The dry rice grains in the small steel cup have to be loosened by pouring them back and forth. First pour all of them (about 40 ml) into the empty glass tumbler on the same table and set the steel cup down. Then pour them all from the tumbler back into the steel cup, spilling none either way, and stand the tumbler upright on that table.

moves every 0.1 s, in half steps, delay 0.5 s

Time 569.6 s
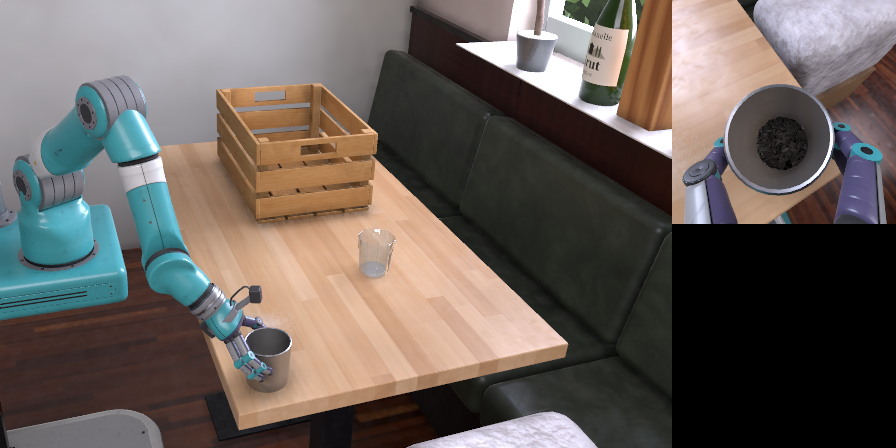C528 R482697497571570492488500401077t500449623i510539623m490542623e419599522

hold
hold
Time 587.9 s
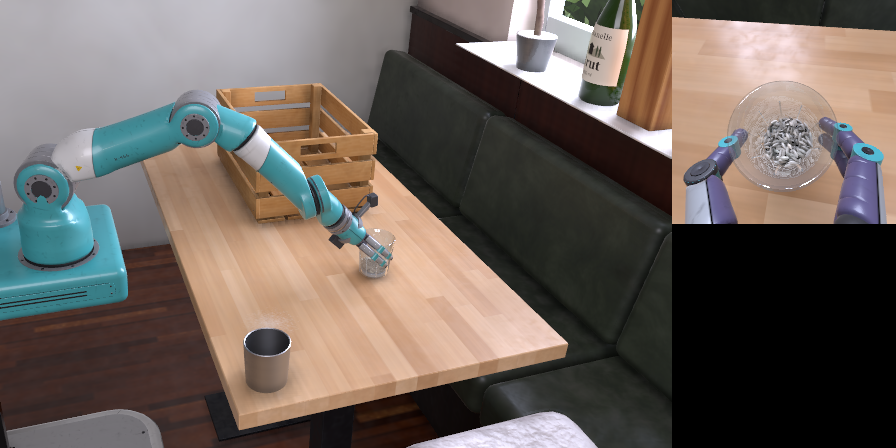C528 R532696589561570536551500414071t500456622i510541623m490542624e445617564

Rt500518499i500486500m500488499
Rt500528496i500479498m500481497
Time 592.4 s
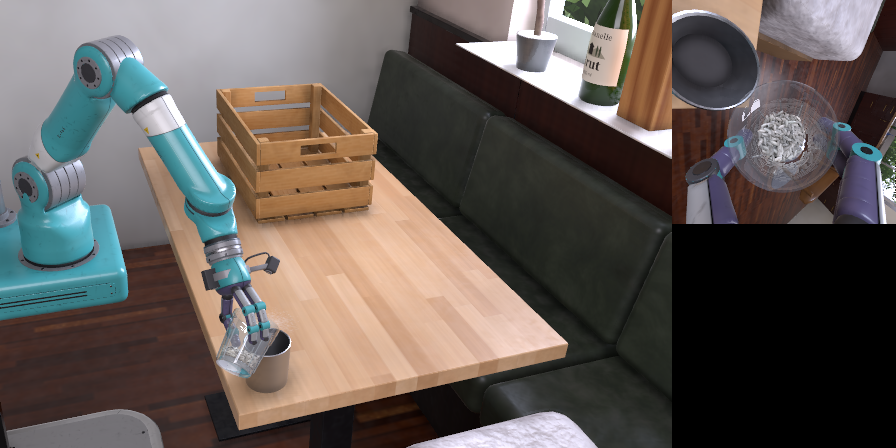C528 R474676482530578445551438440063t500460622i510539623m490537623e415588537

hold
hold
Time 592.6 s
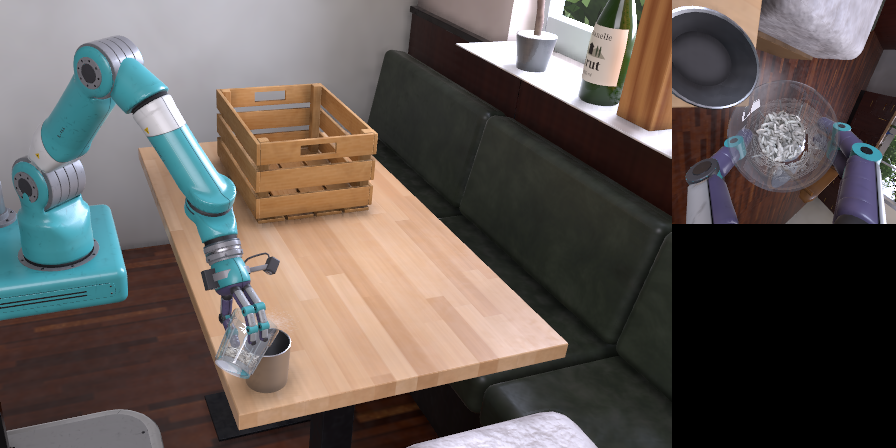C528 R474677482530578445551438440063t500460622i510539623m490537623e415588537

hold
R500498504493500504500
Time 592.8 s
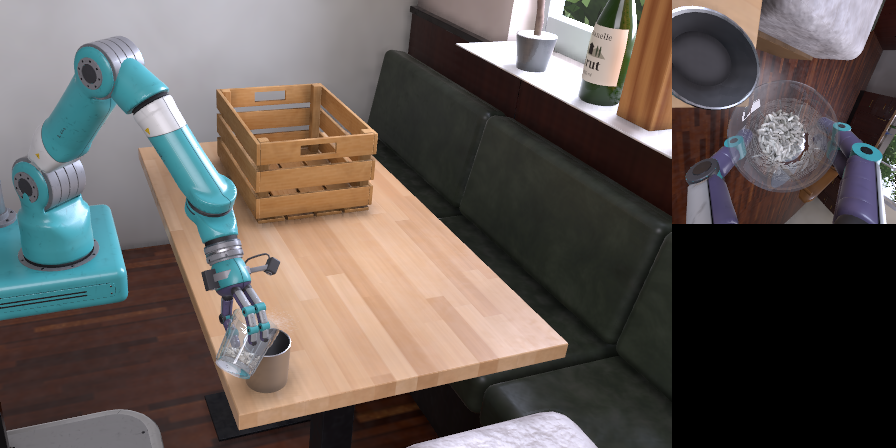C528 R474677482530578444551438441063t500460622i510539623m490537623e415588537

R503498510485500507500
R508498516474500511500
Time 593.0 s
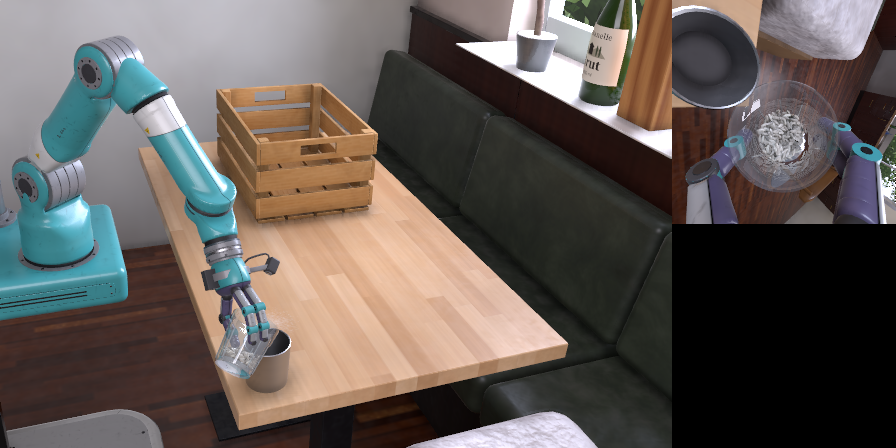C528 R474677482530578444551438441063t500460622i510539623m490537623e415588537

R511498522464500515500
R514500522461500517500
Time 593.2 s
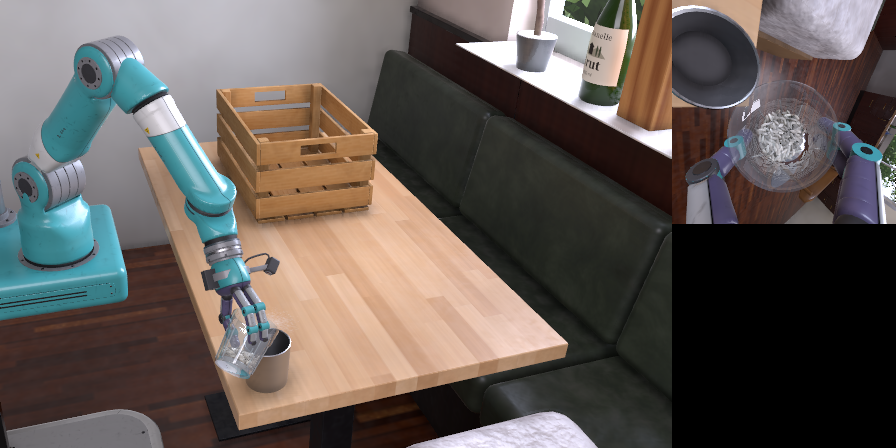C528 R474677482530578444551438441063t500460622i510539623m490537623e415588537

R510502520463500516500
R508502516469500514500
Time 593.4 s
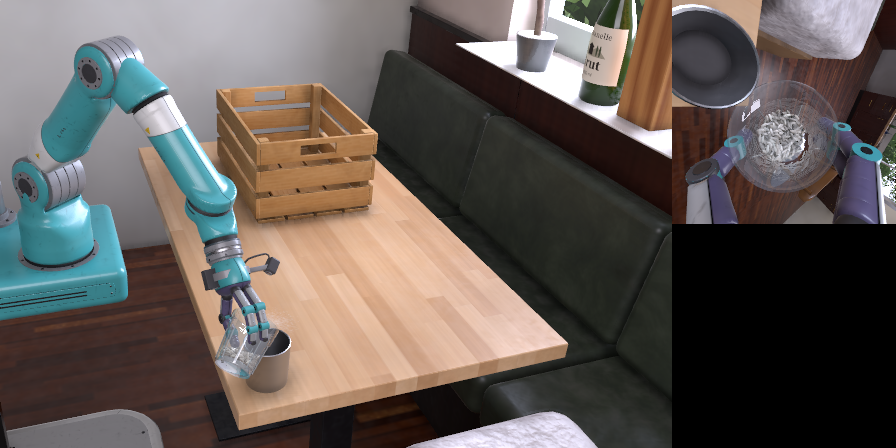C528 R474677482529577443551437442063t500460622i510539623m490537623e416588538

R506502513474500511500
R505500511479500508500
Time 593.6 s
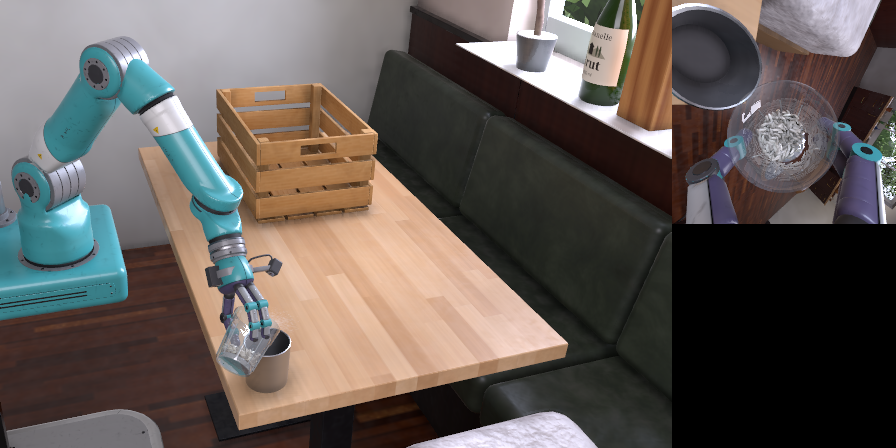C528 R475676484526573437554435447063t500460622i510539623m490537623e418589540

R503500510482500509500
R503500510482502509500
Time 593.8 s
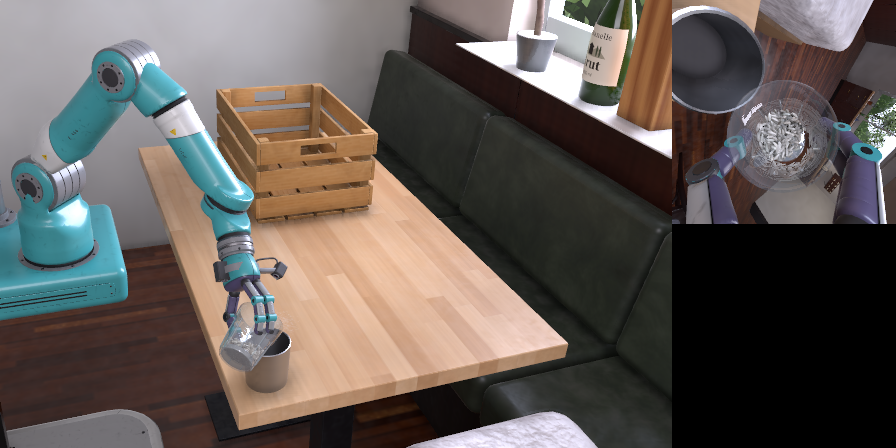C528 R476676486522565427558431457063t500460622i510539623m490536623e422591542

R503500510482502509500
R503500510482500509500
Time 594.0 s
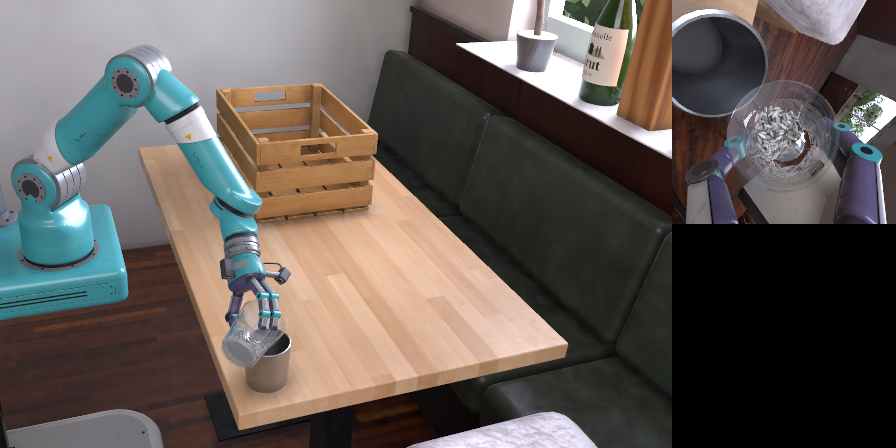C528 R477676487519557420562430465063t500460622i510539623m490536623e426593545

R502500508482500509500
R502500508481500507500
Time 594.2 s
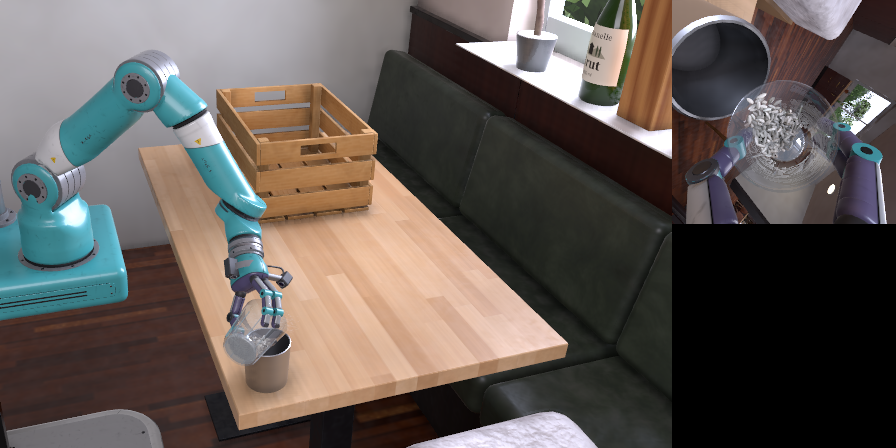C528 R477676488518551416564429471063t500460622i510539623m490536623e428595546

R503500510482500509500
R503500510484500508500
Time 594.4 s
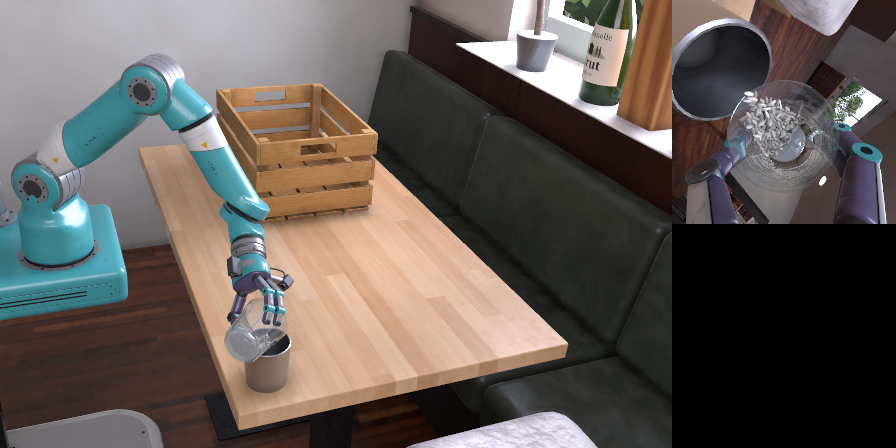C528 R478676489516546412566429475063t500460622i510539623m490536623e431598547

R505500509484500508500
R505498509481500507500
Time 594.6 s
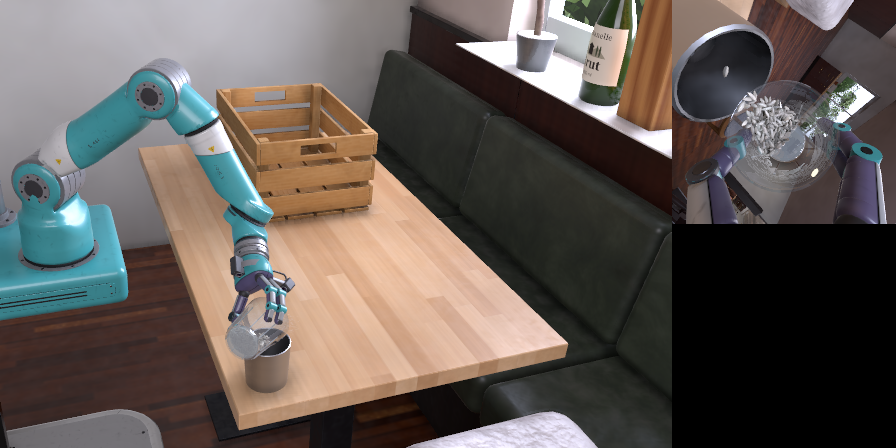C528 R478676490514540410569430480063t500460622i510539623m490536623e433600549

R502498508481500507500
R503500510482500509500
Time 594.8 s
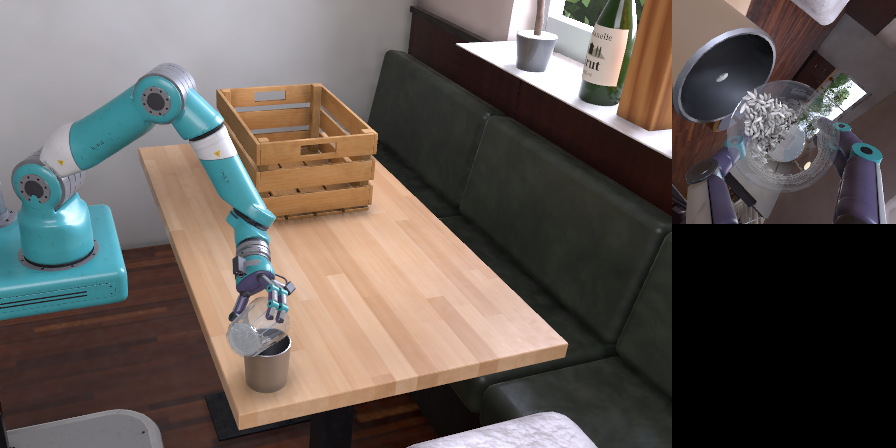C528 R478676491513534407571431484063t500460622i510539623m490536623e435602550

R503500510484500508500
R502500508485500507500
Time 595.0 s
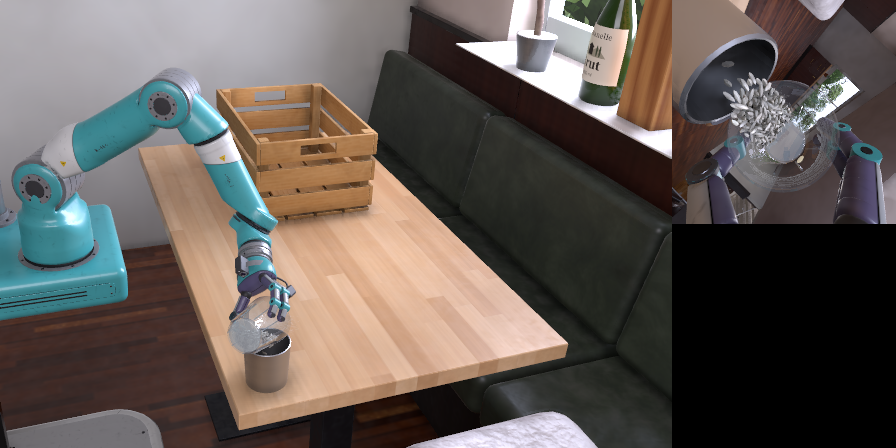C528 R479676492512529405573432488063t500460622i510539623m490536623e437604551

R502500503489500505500
R501500502
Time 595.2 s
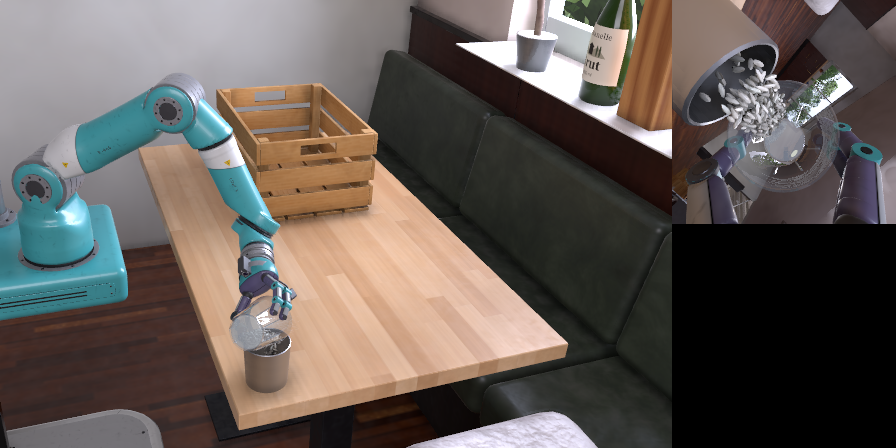C528 R479676493511523403574434493063t500460622i510539623m490536623e439607552

hold
hold
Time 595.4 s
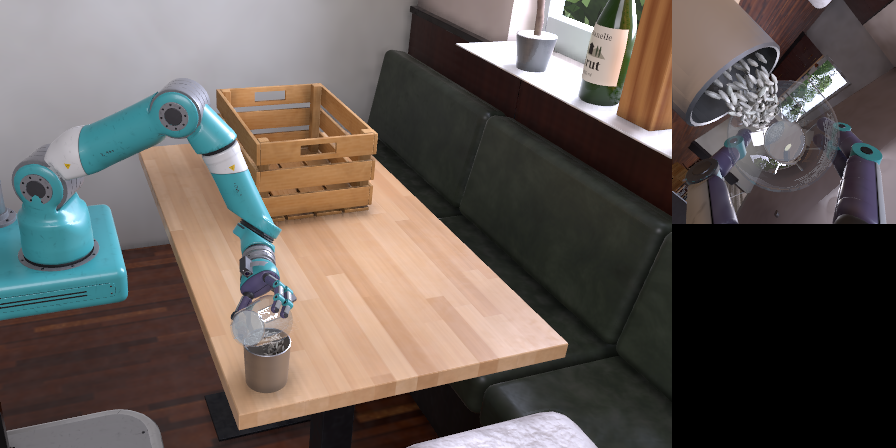C528 R480676494511517402576436497063t500460622i510539623m490536623e440609553

hold
hold
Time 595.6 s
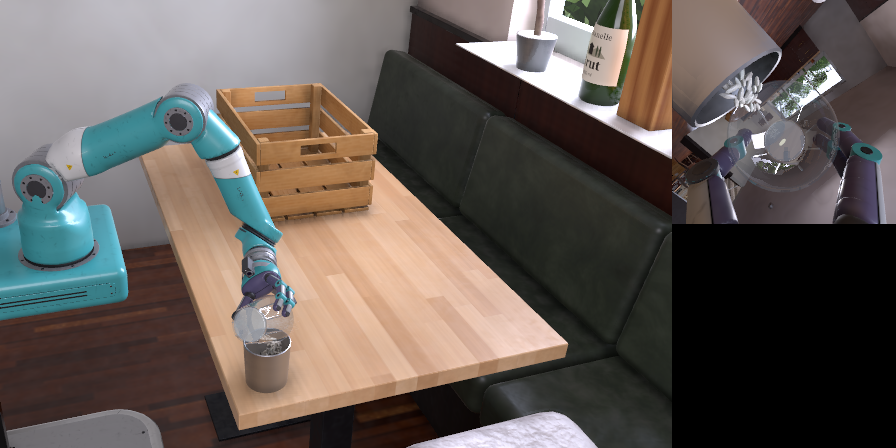C528 R480676494511512401578437501063t500460622i510539623m490536623e442612553

hold
hold
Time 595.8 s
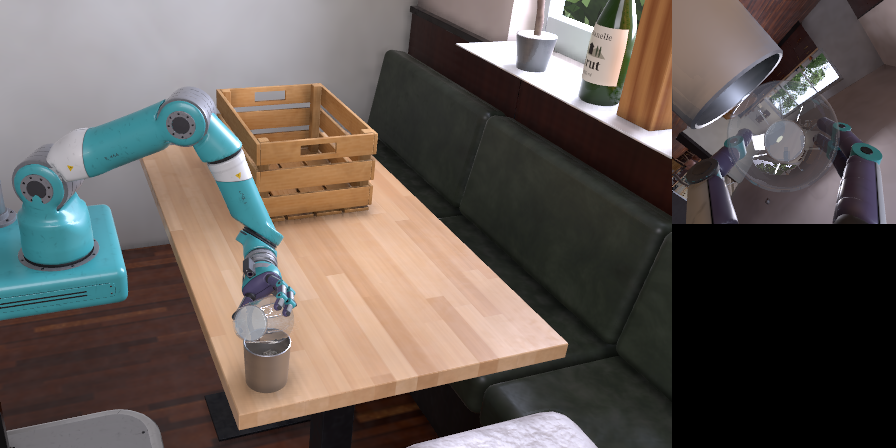C528 R480676495510510401579438502063t500460622i510539623m490536623e442613553

hold
R503492505508498498500
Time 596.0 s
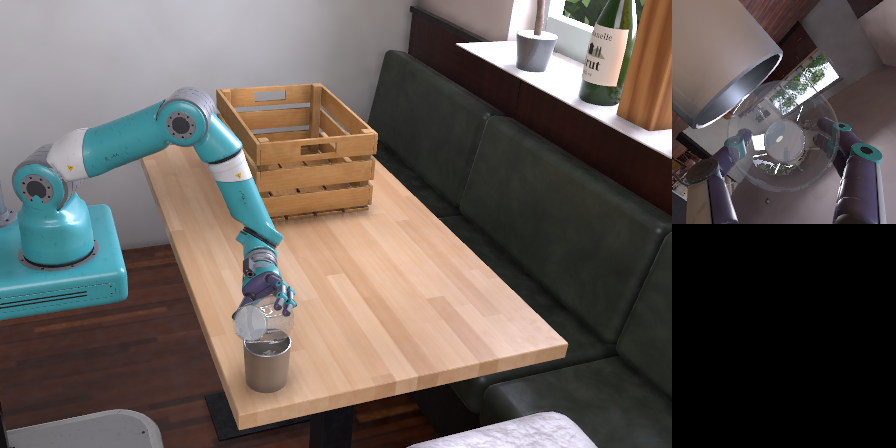C528 R480676495510510401578438502063t500460622i510539623m490536623e442613554

R506486513516498492500
R516478530531498486500
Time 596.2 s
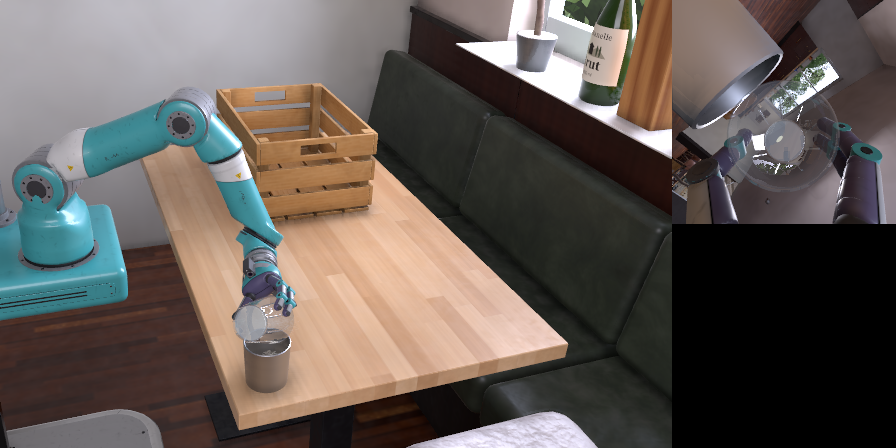C528 R480676495510510401578438502063t500460622i510539623m490536623e442613553

R528474551546496479500
R538474570554494477500
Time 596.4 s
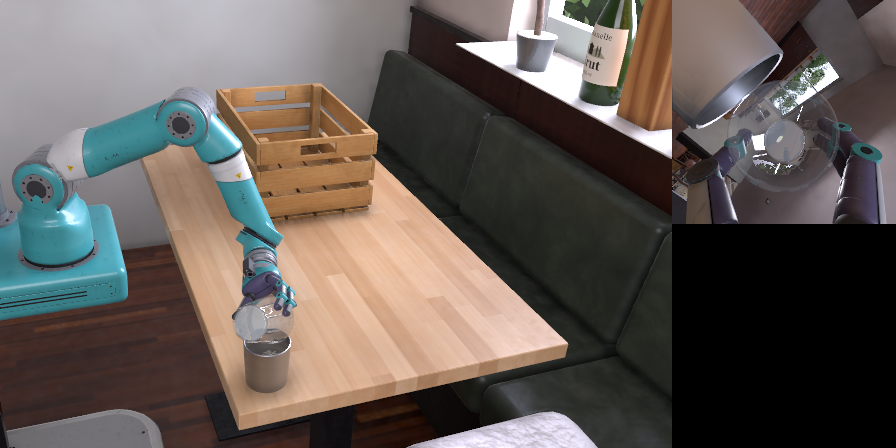C528 R480676495510510401578438502063t500460622i510539623m490536623e442613553

R547478586558494476500
R553484594556494477500
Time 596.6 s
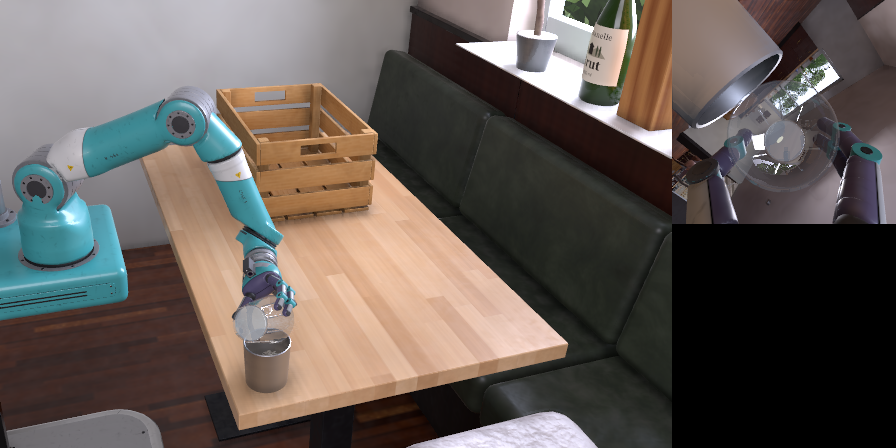C528 R481675495511514402578437500063t500460622i510539623m490536623e441609554

R555488598555494478500
R555492598552494482500
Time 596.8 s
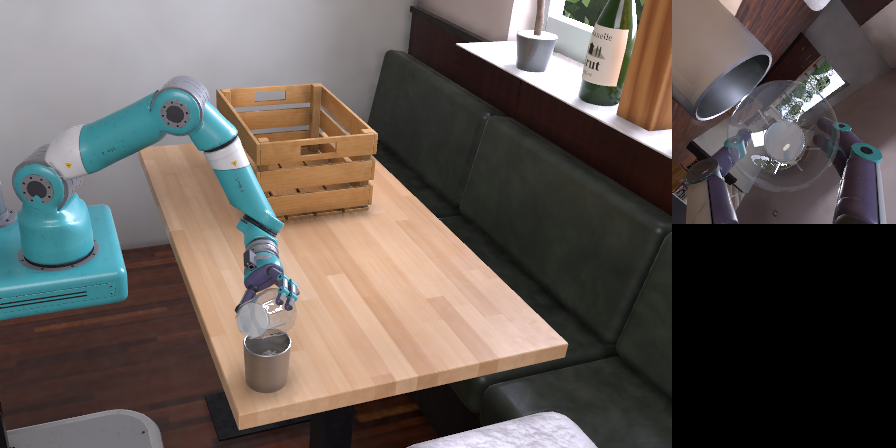C528 R482674498512522403575434495063t500460622i510539623m490536623e439606555

R555494595551494483500
R555500595550494482500
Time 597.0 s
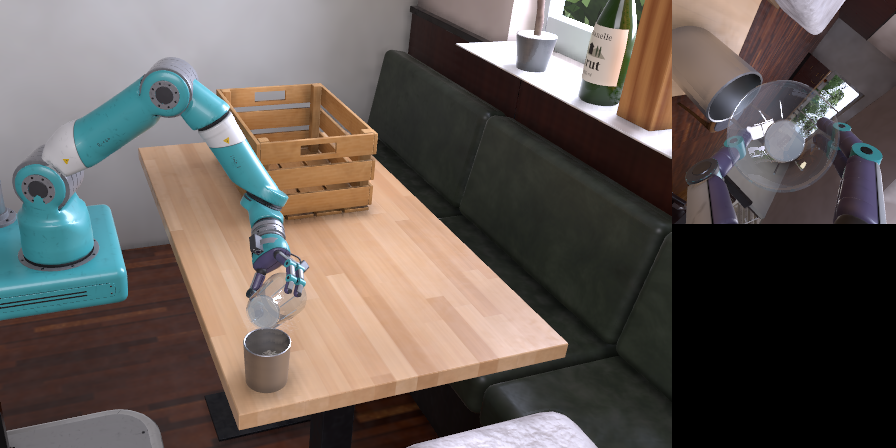C528 R486672505517539409569430483063t500460622i510539623m490536623e434600558

R554502596550494482500
R554506596551496483500
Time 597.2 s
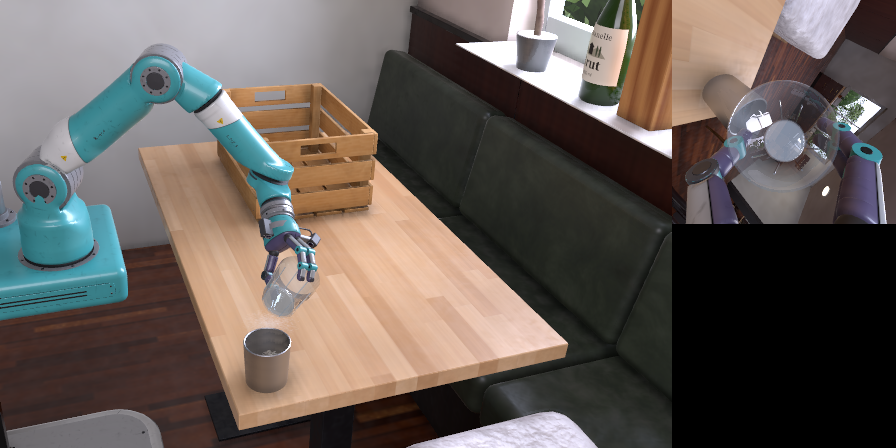C528 R493670518524558422562429466063t500460622i510539623m490536623e429594561

R554510593551494483500
R554514593551494483500
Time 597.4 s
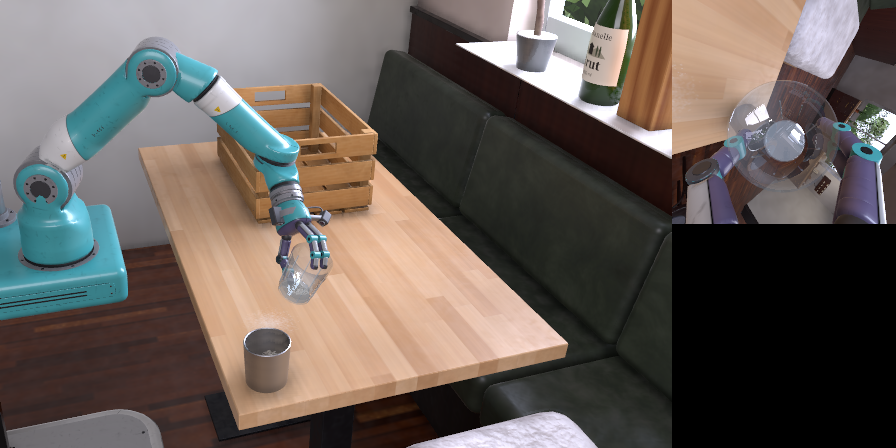C528 R499670529529570435559433454063t500460622i510539623m490536623e428593562

R551516591549494484500
R546518584547494485500
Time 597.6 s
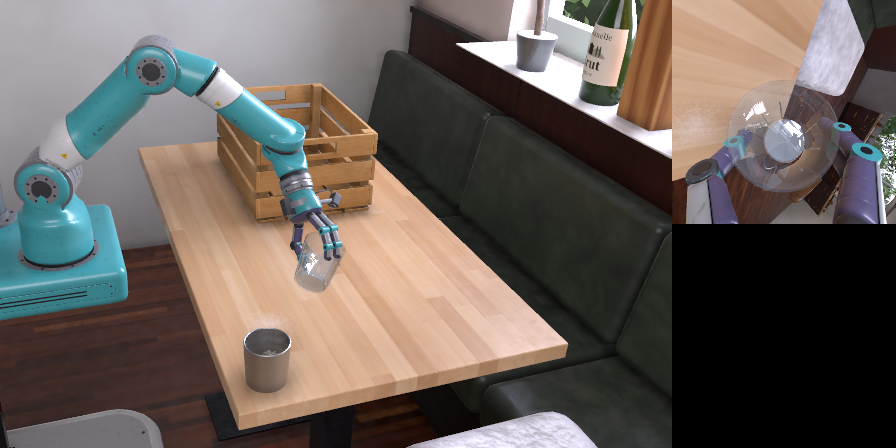C528 R503670536534576445556437446063t500460622i510539623m490536623e427593563

R542520573544494487500
R535522561539496488500
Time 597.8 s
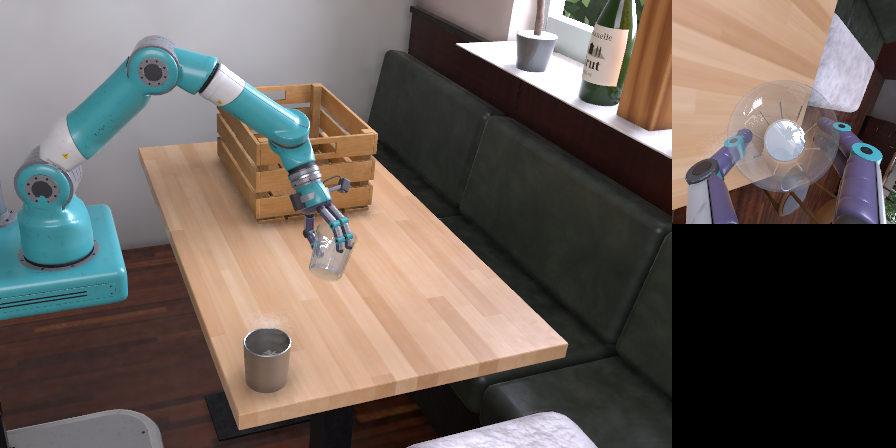C528 R509671547539583460553444436063t500460622i510539623m490536623e428594564

R528522551535496488500
R523522542532496490500
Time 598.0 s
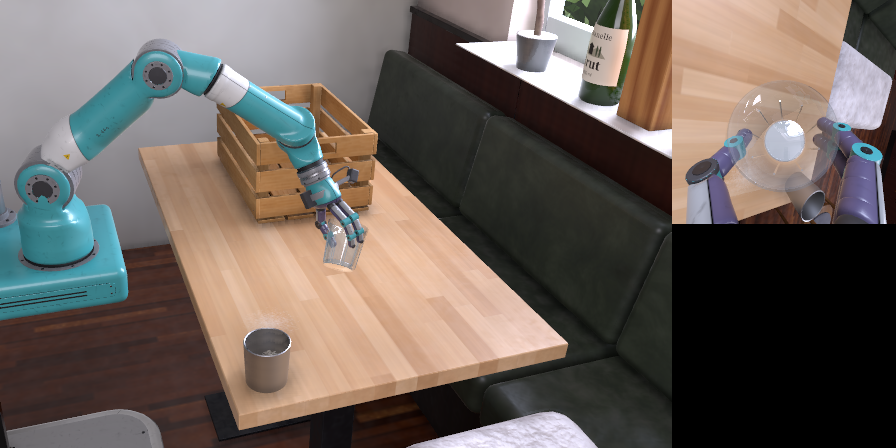C528 R516673560546586480551456426063t500460622i510539623m490536623e431597565

R521522534528496492500
R518524529525498494500
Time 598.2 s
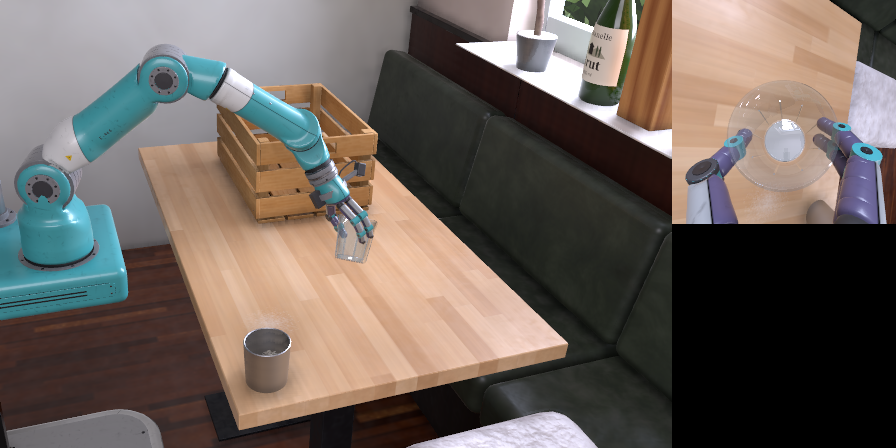C528 R520674567550586492550464421063t500460622i510539623m490536623e432598565

R516526526522498494500
R512528523522498494500
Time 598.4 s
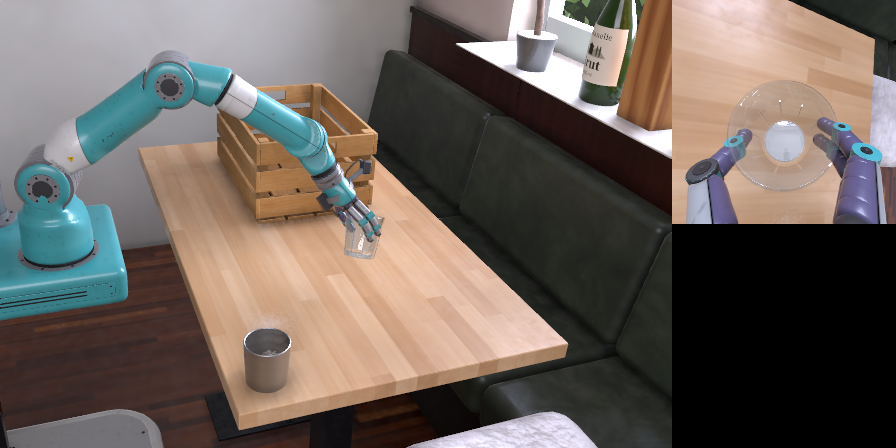C528 R524676574554584505550473417063t500460622i510539623m490536623e434601565

R511530519520498495500
R509538515516498495500
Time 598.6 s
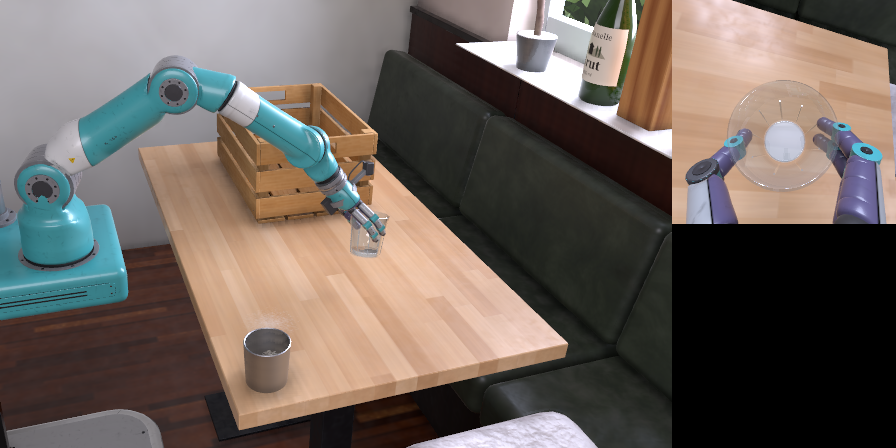C528 R527678579557581515550481415063t500460622i510539623m490536623e436603565

R508546514512498497500
R505546509
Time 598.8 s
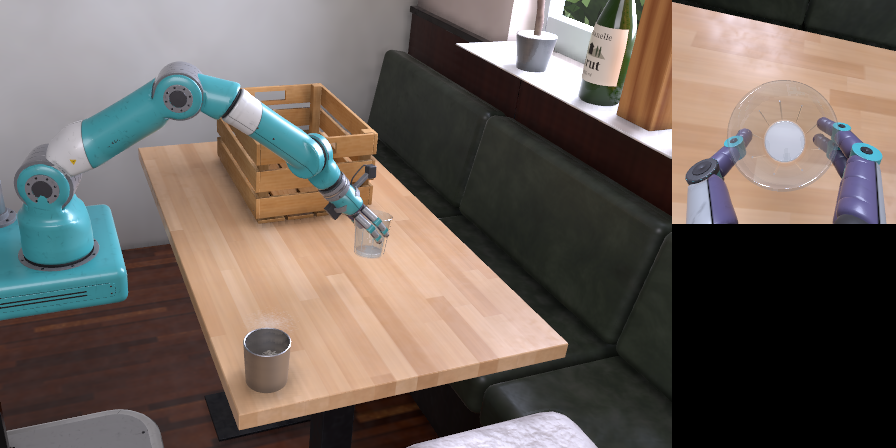C528 R529681583558578523550488414063t500460622i510539623m490536623e438606565

R502538503
R499526503
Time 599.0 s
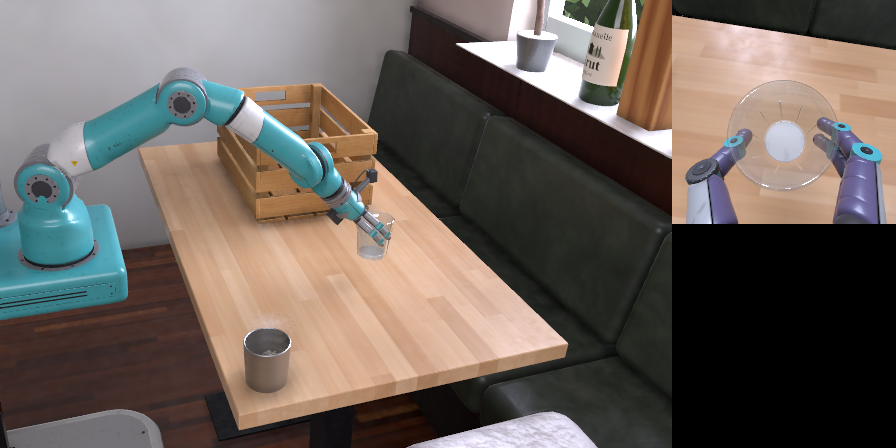C528 R530684586560575529550493414063t500460622i510539623m490536623e440608564

R500516500502500499500t500522497i500483498m500483498
R500508500t500508500i500494500m500494500
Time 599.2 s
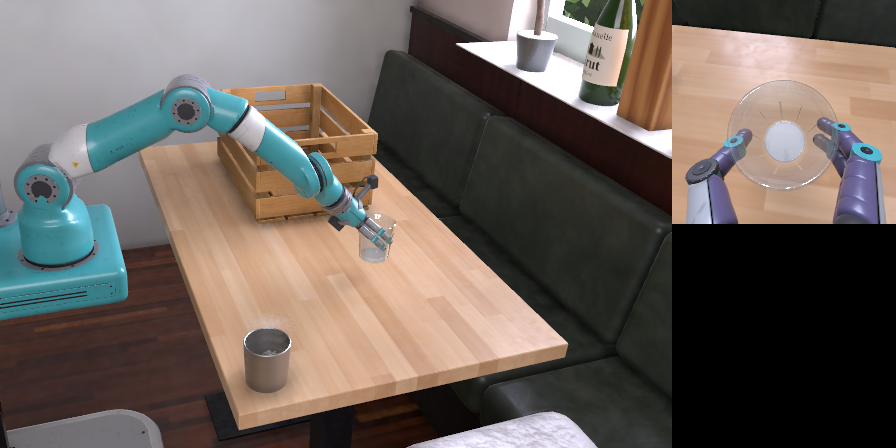C528 R532689588561571534551498414063t500460622i510539623m490536623e443613564

Rt500499500i500501500m500501500
R500502500t500498500i500502500m500502500
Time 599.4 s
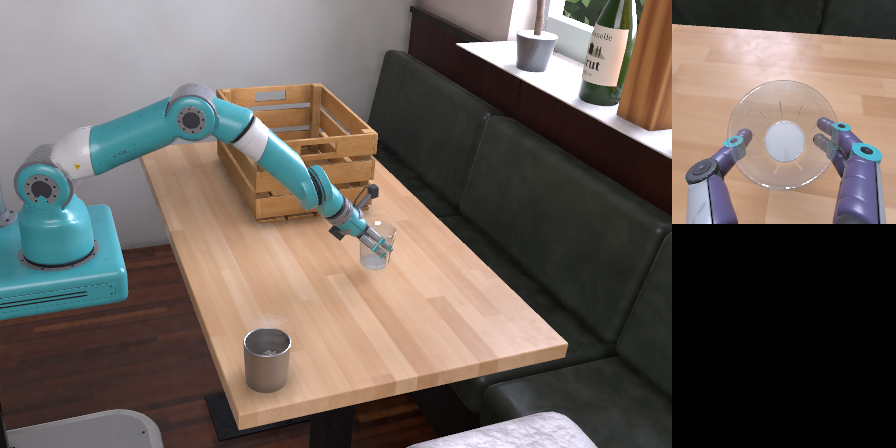C528 R532692589561571536551500414063t500460622i510539623m490536623e444615564

Rt500497500i500503500m500503500
R500502500t500496500i500504500m500504500
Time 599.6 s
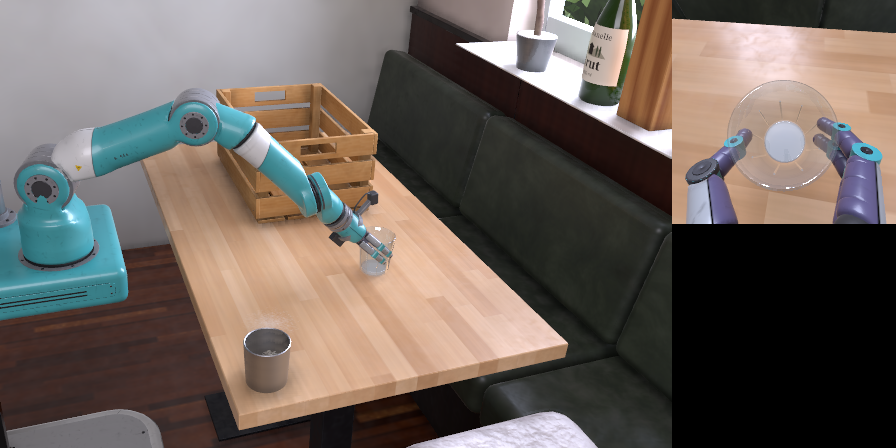C528 R532695589561571536551500414063t500460622i510539623m490536623e444617564

Rt500488500i500511500m500513500
Rt500482500i500519500m500520500
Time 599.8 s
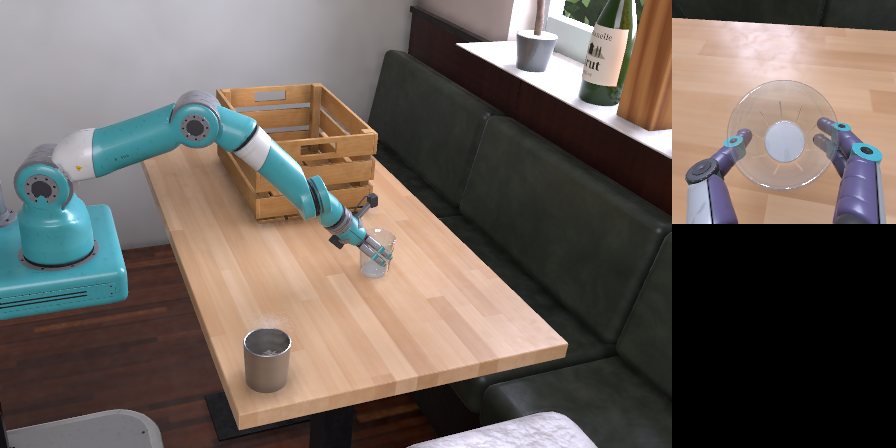C528 R532696589561570536551500414064t500460622i510540623m490537623e445618564

Rt500485501i500514501
Ri500512499m500513499
